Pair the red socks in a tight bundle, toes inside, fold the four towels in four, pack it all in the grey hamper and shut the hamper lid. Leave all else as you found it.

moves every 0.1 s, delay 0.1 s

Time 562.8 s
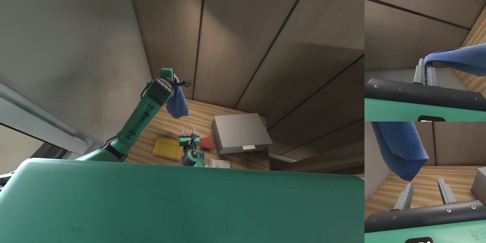C558 R509663346498528596600500503052e574651225 L488598380514541590500591459003e421637294 E503558

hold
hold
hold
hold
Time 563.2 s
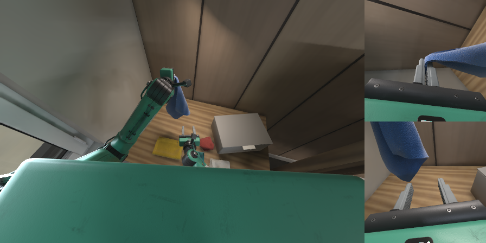C558 R509663346498528596600500503052e574651225 L488598380514541590500591459003e421637294 E503558

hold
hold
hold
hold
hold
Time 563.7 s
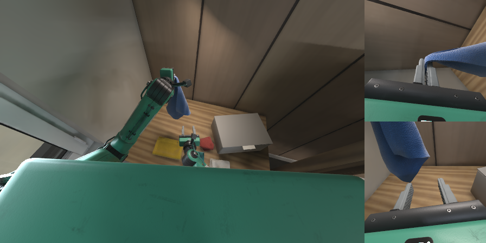C558 R509663346498528596600500503052e574651225 L488598380514541590500591459003e421637294 E503558

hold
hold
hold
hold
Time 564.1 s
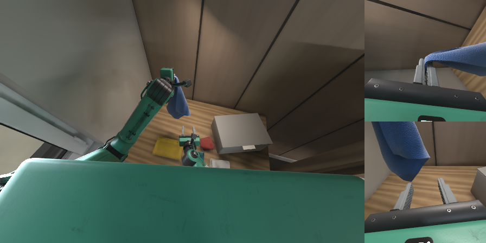C558 R509663346498528596600500503052e574651225 L488598380514541590500591459003e421637294 E503558

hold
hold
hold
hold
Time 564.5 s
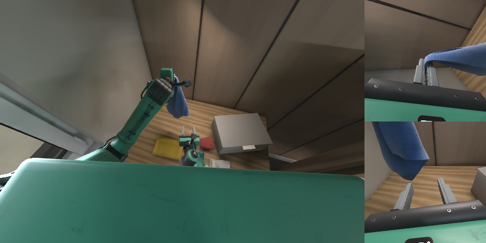C558 R509663346498528596600500503052e574651225 L488598380514541590500591459003e421637294 E503558

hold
Le508504496
Le521510488
Le532514482
Le536514479
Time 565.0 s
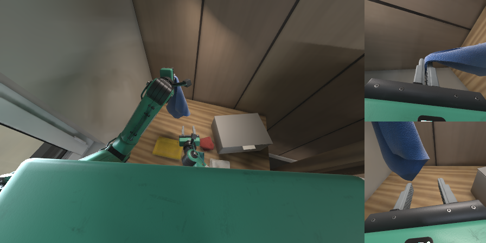C558 R509663346498528596600500503052e574651225 L488598380514541590500591459003e425639291 E503558

Le538512478
Le539510479
Le529506485
hold
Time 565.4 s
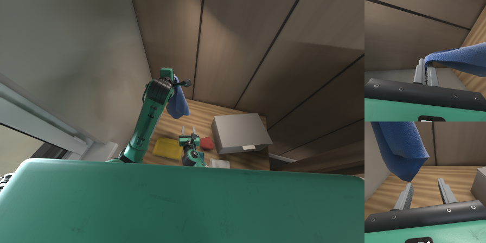C558 R509663346498528596600500503052e573651225 L488598380514541590500591459003e440644283 E503558

hold
hold
L499499499
hold
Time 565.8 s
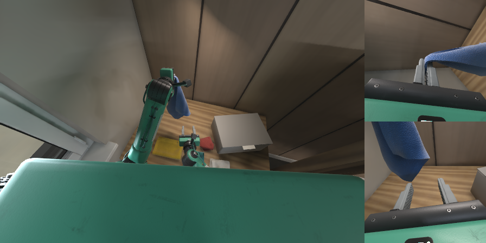C558 R509663346498528596600500503052e574651225 L488598380514541590500591459003e444645281 E503558

hold
hold
hold
hold
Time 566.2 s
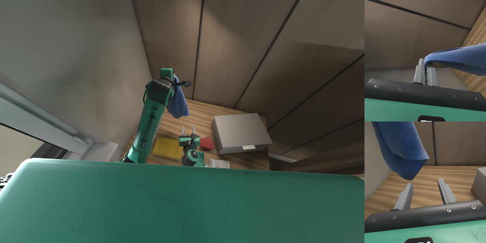C558 R509663346498528596600500503052e573651225 L488598380514541590500591459003e444645281 E503558

hold
hold
hold
hold
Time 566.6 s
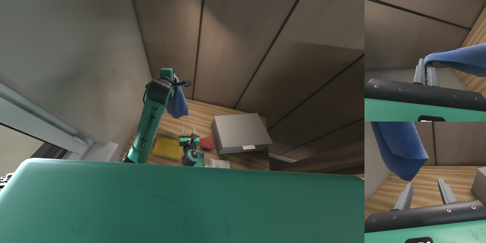C558 R509663346498528596600500503052e574651225 L488598380514541590500591459003e444645281 E503558

hold
hold
hold
hold
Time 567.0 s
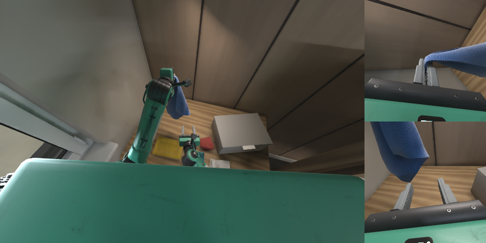C558 R509663346498528596600500503052e574651225 L488598380514541590500591459003e444645281 E503558

hold
R502499499495501495500 L500499498500502500500
R505498499489503489500 L500499499500505500500
R506497499486504487500 L500499499500506500500
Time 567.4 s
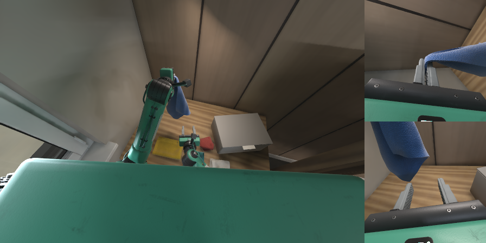C558 R509663346499530595600498502052e573652226 L488598380514541590499591459003e443645281 E503558

R506497499486504487500 L499499499500506500500
R506497499486504487500 L500499499500507500500
R506497499486504487500 L501499500500507500500
R506497499486504487500e481501519 L501499500500506500500
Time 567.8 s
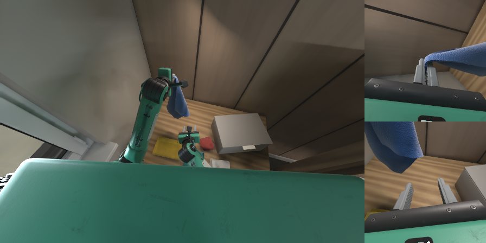C558 R512662346511547587598479499052e567652230 L488598380523541588496591459003e439644282 E503558

R507498499485504487500 L500499499499506500500
R508498500485503488500 L500499499499507500500
R507497500486501491500 L501499500500508500500
R508497501486496496500 L501499500500509500500
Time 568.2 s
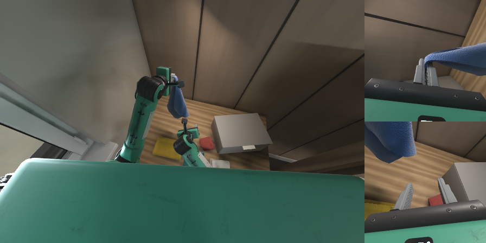C558 R514661346525561575592461501052e560653237 L488598380531542585492591458003e435644283 E503558

R509497502485492502500 L501499499500510500500e488497505
R511497505484490505500 L502499499499510500500
R511497506484490506500 L502500500499510500500
R509497506484490506500 L501500501499511500500
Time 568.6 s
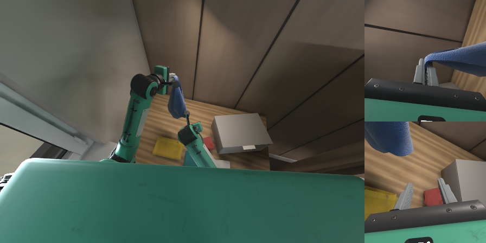C558 R518660347519576563591462518052e559652243 L488598381542542580487590459003e430643285 E503558

R508497506485490506500 L501500500500511500500
R507497506490489509500 L500499500500510500500
R507498505496489512500 L501499499499509500500
R507498504500489515500 L502499499499509500500
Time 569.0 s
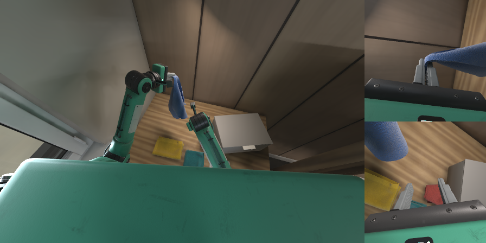C558 R521659350502588548589477538052e561652250 L489598381553543573481590461003e423641287 E503558

R507497504501489516500 L502499499500509500500
R506497505502489517500 L501499499500509500500
R505498506502490516500 L501500500499509500500
R503499506503491515500 L500500500499509500500
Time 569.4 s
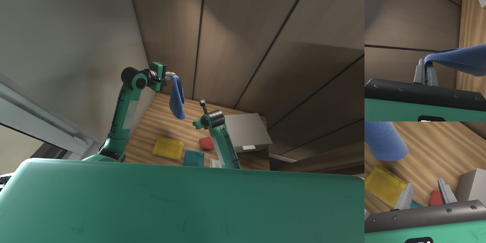C558 R523658353475585547585496553052e568652249 L489598382562543565476590463003e418638290 E503558

R502499506505492514503 L500499500500508500500
R502498505510495513500 L500498499500507499500
R502497505515499511500 L500499499500506500500
R501497505517501509500 L500499499500505500500e500497503
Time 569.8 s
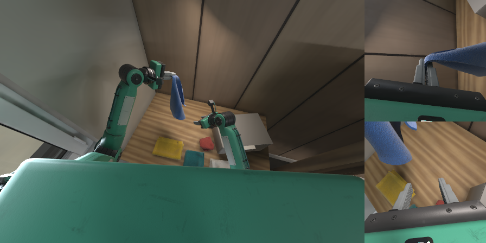C558 R524658356453574549578508562055e574652245 L489599382570544557473590465003e414636292 E503558

R500498506518502509500 L501499498500505500500
R500499506518502510500 L501499499500505500500
R500499506517501510500 L500500500500505500500
R499498506517501509500 L500499500499505500500
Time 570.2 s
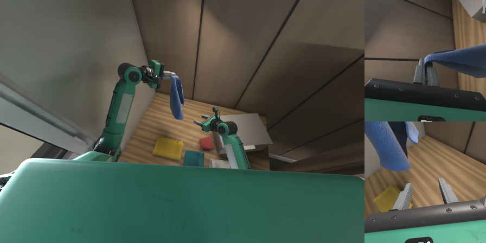C558 R524658359446553565578504562055e575652235 L489599382574544552470590467003e413635293 E503558

R499498505517501509500 L501499499500504500500
R499498502511501506500 L501499499500503500500
hold
hold
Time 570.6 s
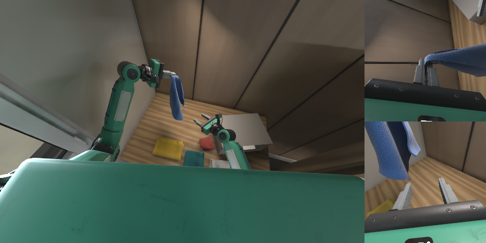C558 R524657361442531575579500561055e580651230 L489599383577544547469589468003e412634294 E503558

R500500499
hold
hold
hold
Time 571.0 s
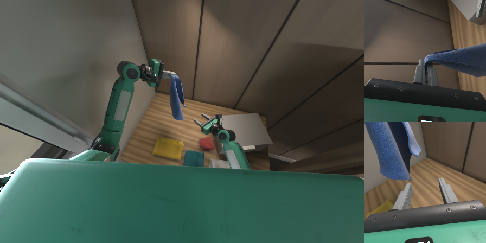C558 R524657361442531575579500561055e580651230 L489599383577544547468589468003e412634294 E503558

hold
hold
hold
hold
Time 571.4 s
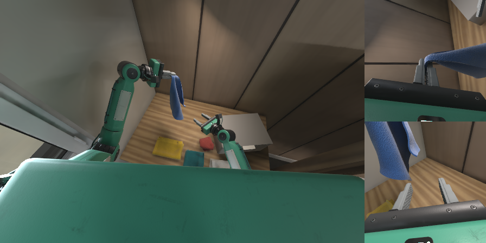C558 R524657361442531575579500561055e580651230 L489599383577544547468589468003e412634294 E503558

hold
hold
hold
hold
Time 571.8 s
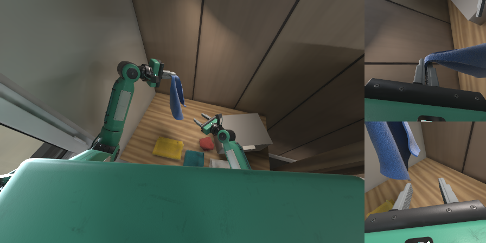C558 R524657361442531575579500561055e580651230 L489599383577544547468589468003e412634294 E503558

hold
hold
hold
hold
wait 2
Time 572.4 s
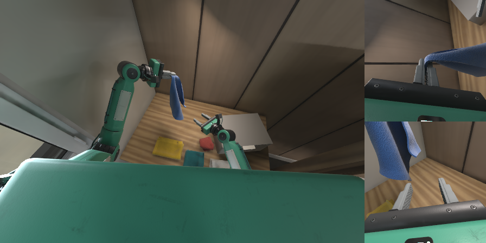C558 R524657361442531575579500561055e580651230 L489599383577544547468589468003e412634294 E503558

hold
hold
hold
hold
